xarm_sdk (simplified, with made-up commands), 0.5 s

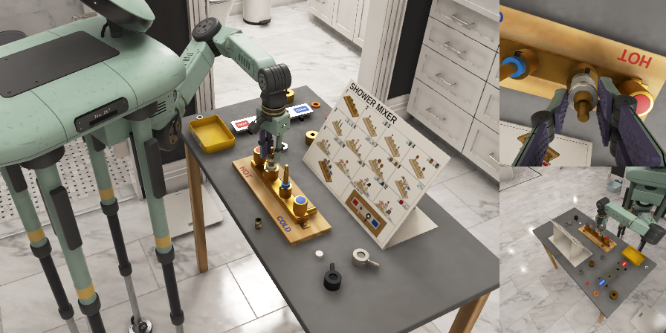R 451 -231 128, 0 0 -100, 6 100 0, 30. Base. Camera -396 -980 1022, 55 54 -64, 70 -71 0
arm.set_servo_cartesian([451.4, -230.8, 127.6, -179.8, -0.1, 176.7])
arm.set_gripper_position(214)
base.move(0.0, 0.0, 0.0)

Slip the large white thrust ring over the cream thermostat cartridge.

arm.set_servo_cartesian([451.3, -230.7, 114.1, -179.7, -0.1, 176.7])
arm.set_gripper_position(187)
